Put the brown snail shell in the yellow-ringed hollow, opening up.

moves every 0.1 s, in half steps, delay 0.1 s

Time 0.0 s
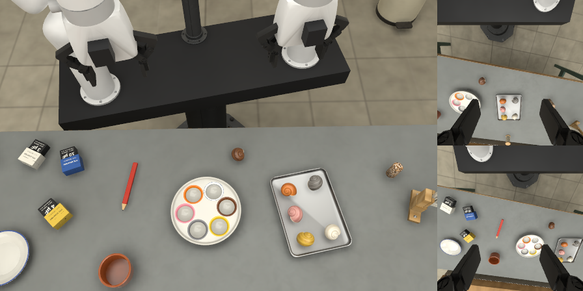C562 R448634357500600500598500520089e369593424 L534641372500600500598500520089e577591469

hold
R500500500500520500500 L504500501500498502500
R500500500500550500500 L508500501499496504500
R500500500500580500500 L516500503501492508500
R500500500500600500500 L518500503500488510500
R500500500500610500500 L522500502500486512500
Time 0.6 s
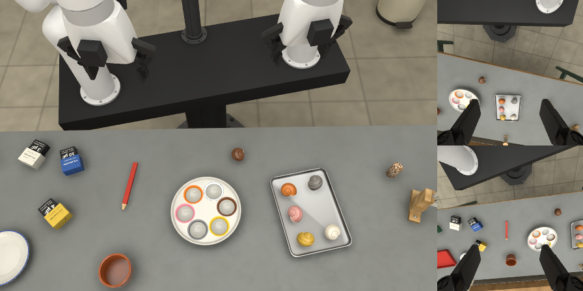C562 R448634357500600500598500479089e371593427 L536641372496600500597504523089e578591470

R502500500500614500500 L522500500500488512500
R500500500500614500500 L523500496500488512500
R500500500500614500500 L521500497500488510500
R500500500500614500500 L521500495500486510500
R500502500500614500500 L521498493502486512500
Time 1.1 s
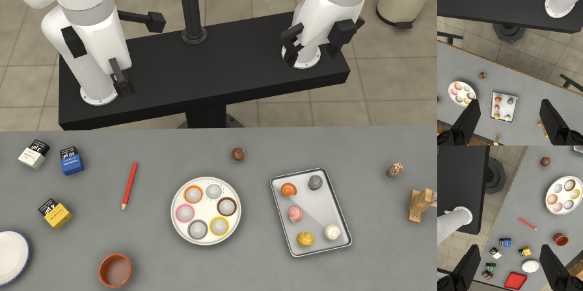C562 R448634357500600500533500406089e377592433 L542641372486599499593513534089e580593473

R500500500500614500500 L522498489502488512500
R500500500500614500496 L518500487502488512500
R521510495500592500500 L516500486502488511500
R554526490500562500492 L518500487502488511500
R581542485500538500500 L517498482502488512500
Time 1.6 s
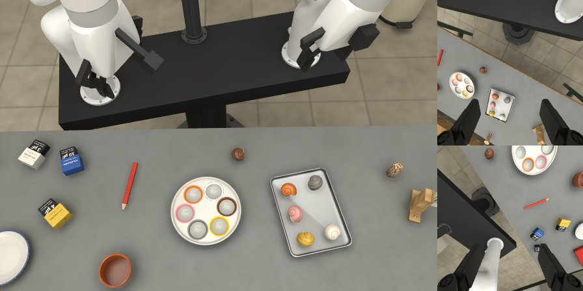C562 R451635357500600500445500417083e384591438 L547641369476597499587522545089e580593474

R592546482500532500496 L515500482502488512500
R594548483498534500500 L511500482502488512500
R594554483500534500496 L511500482502488511500
R592554484498532498500 L511500480504488511500
R590560482498534498496 L509498479504488513500
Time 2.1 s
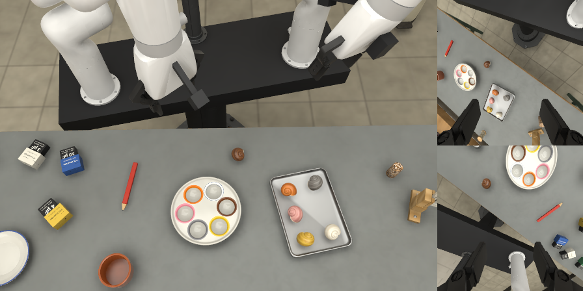C562 R474648352499600500422499438073e396588426 L550641365467594498579529555089e580593472

R588562484498534498500 L509502479504488513500
R585568485500534498496 L508498477502488512500
R577572486498534498500 L506500477504488511500
R573580485498534500496 L505500479504488511500
R564588490498532500500 L505500479506488511500
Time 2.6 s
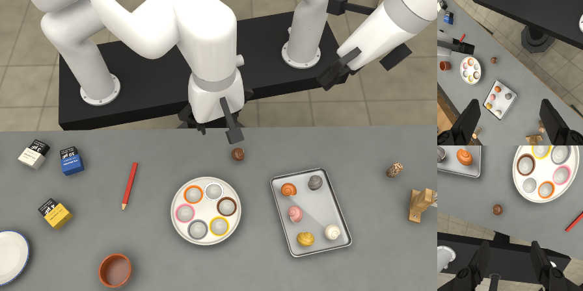C562 R495665348500600500406500465062e409589412 L552641359457590497569535564089e578591467

R552594490498532500500 L503498478504490513500
R534584493498530498500 L503500480504490511500
R519564497498524498500 L504500486505492509500
R506536499498516498500 L501498492503494507500
R500516500498506500497
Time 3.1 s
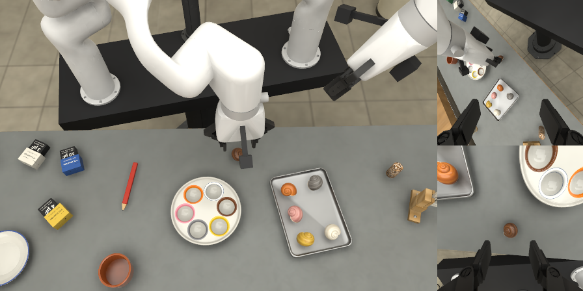C562 R506685347500600500400500490060e419593402 L553640354449586497560537571089e576590462

hold
hold
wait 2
R500500498
hold
hold
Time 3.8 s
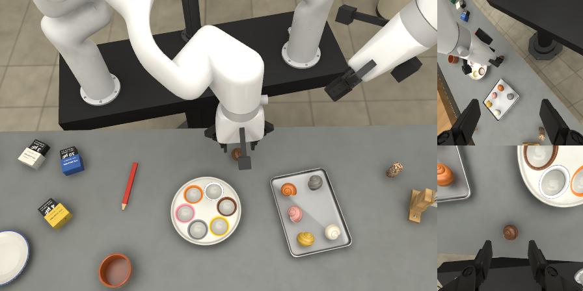C562 R505686347500600500400500491057e420593402 L553640354449586497559538571089e576590462

hold
R500518500
R500534502
R498548502502500500500
R500542500
R498536500
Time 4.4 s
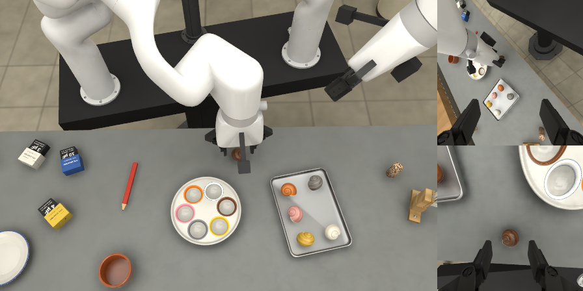C562 R505692347500600500400500491057e421594400 L553640354449586497559538571089e576590462

R498526500
R502510498
hold
hold
R500498500500500500470
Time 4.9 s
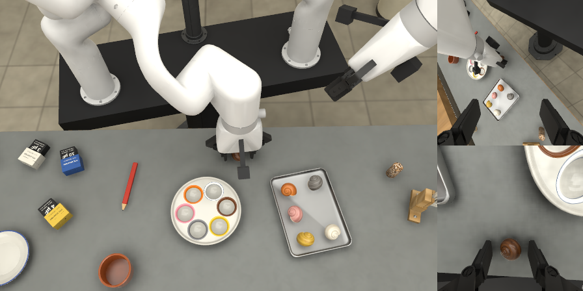C562 R505697346500600500400500491057e422595399 L553640354449586497559538571089e576590462

hold
hold
hold
hold
hold
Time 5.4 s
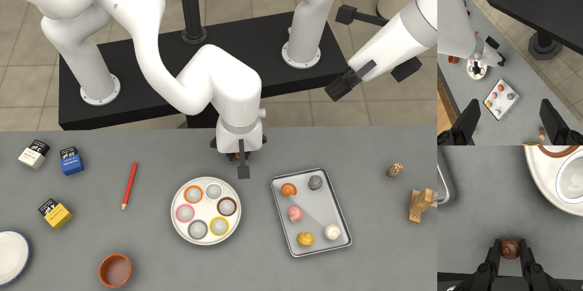C562 R505697346500600500400500491031e422595399 L553640354449586497559538571089e576590462

R500490500502500490496 L491506494503496507500
R502480500505500481500 L479514491506490513495
R502468498509498469500 L470522485511484518500
R502464500512498463500 L466524482513480522494
R500458500511498459500 L463526480516478525500
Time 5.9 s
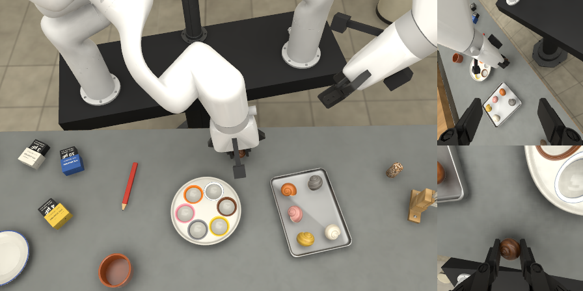C562 R506693347515599505402515491030e418593401 L549643352441581497549539578082e575589460

R500456498511498459500 L458526481516478525497
R498458498511496459500 L458524481516480525500
R497458495512496461500 L460522483516480527496
R495458495512498461500 L458522483518482527500
R491458494512498461500 L458522485518482525497
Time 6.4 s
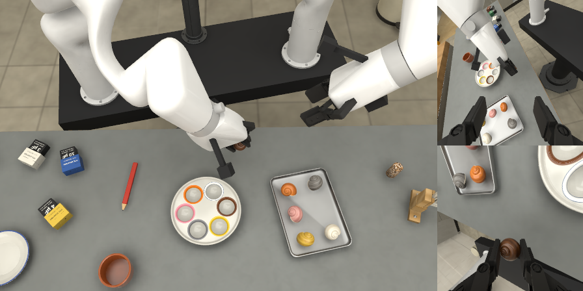C562 R505682346547587514413549492030e410589408 L538649347425566496525534590073e572588454

R489460494513498459500 L458520485520484526500
R489462492513496459500 L458520487520484526497
R486462488513496459500 L456520487522484528500
R484462489513496459500 L455518489520486528496
R480464487513498459500 L455516491522488526500
